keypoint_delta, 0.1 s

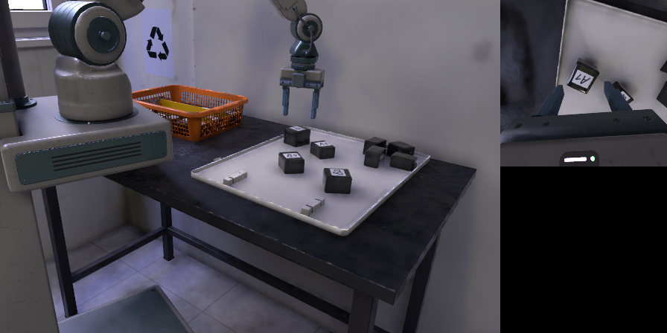R 144 282 1084, 0 100 0, 94 0 -35, 68. Base. Camera 379, 1 38 92, 100 -3 0

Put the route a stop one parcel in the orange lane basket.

R499514501522500533479500468 B500500500
